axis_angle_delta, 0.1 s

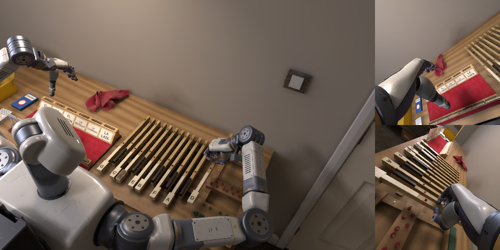R 556 -263 96, -3 3 -100, 2 100 3, 1, tips 18 34 106, 18 57 108, 7 44 69, -10 41 61, -21 40 56. L 420 343 330, 0 0 -100, -100 0 0, 96, tips 15 12 123, 21 -106 124, 4 -106 125, -13 -107 122, -28 -104 102. Base. Camera -186 -459 1031, 65 29 -70, 46 -89 6

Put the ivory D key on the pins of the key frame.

right position: -1.8 -3.5 -0.1; rotation: 0.42 0.61 0.67 3.0; gripper: 0.0; thumb: 0.0 0.2 -0.1; index: 0.0 -0.3 -0.1; middle: 0.0 0.0 0.0; ring: 0.0 0.0 0.0; little: 0.0 0.0 0.0
left position: 0.0 -0.1 0.0
base: 0.0 0.0 0.0
